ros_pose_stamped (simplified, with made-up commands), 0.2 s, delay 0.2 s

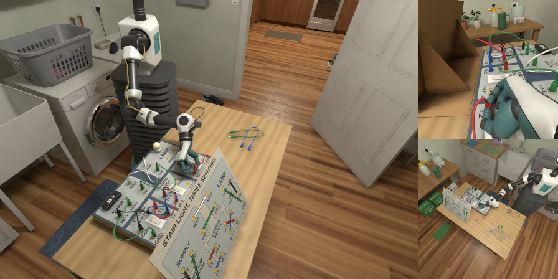R 447 -690 60, 61 -34 -72, -50 -86 -1, 1, tips 18 35 106, 18 58 108, 7 43 69, -10 40 62, -21 39 56. Base. Camera 591 -1311 830, -10 73 -67, 99 16 3
pose: {position: {x: 0.4465, y: -0.6900, z: 0.0597}, orientation: {x: 0.894, y: -0.244, z: 0.365, w: 0.092}}
gripper: {position: 0.0011}
thumb: {thumb_x: 0.0176, thumb_y: 0.0348, thumb_z: 0.1065}
index: {index_x: 0.0183, index_y: 0.0582, index_z: 0.1077}
middle: {middle_x: 0.0065, middle_y: 0.0435, middle_z: 0.0693}
ring: {ring_x: -0.0096, ring_y: 0.0401, ring_z: 0.0618}
little: {little_x: -0.0205, little_y: 0.0389, little_z: 0.0558}
base: {forward: 0.0000, left: 0.0000, turn_left: 0.000}

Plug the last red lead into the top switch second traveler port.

pose: {position: {x: 0.4457, y: -0.6885, z: 0.0512}, orientation: {x: 0.894, y: -0.244, z: 0.365, w: 0.092}}
gripper: {position: 0.0000}
thumb: {thumb_x: 0.0187, thumb_y: 0.0457, thumb_z: 0.1006}
index: {index_x: 0.0203, index_y: 0.0472, index_z: 0.1018}
middle: {middle_x: 0.0066, middle_y: 0.0434, middle_z: 0.0644}
ring: {ring_x: -0.0095, ring_y: 0.0409, ring_z: 0.0571}
little: {little_x: -0.0205, little_y: 0.0389, little_z: 0.0525}
